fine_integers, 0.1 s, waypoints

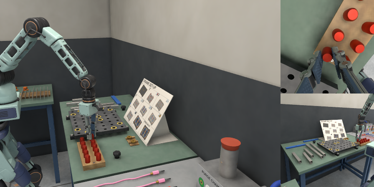R 437 -295 871, 0 -1 -100, -74 -68 0, 23. Base. Camera 215 -1489 1454, 37 88 -29, 92 -39 -1
43721,-29546,87134,28707,-12621,46,2304,0,0,0

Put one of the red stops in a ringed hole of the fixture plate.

43661,-29507,89105,28776,-12651,10,0,-3,2,0
